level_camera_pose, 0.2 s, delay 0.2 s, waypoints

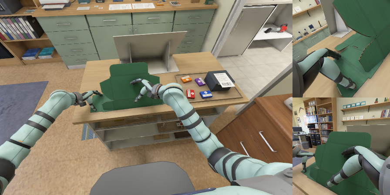R -55 453 385, -76 64 -2, -20 -21 96, 81, tips 13 -11 103, 18 89 104, 4 89 105. L -273 577 409, 38 93 1, -12 6 -99, 81, tips 14 9 103, 18 -89 104, 3 -91 105. Base. Head -8 50. Camera 1452, 0 79 61, 100 -1 0
R486613346424564498480479596081t500500500i500500500m500500500 L432644352538593501488506401081t500500500i500500500m500500500 B500500500 E500500

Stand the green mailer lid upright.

R482618353434575502482481596081i500500501m500502500 L432647352537593500487505401073t497496500m496502502 E505497
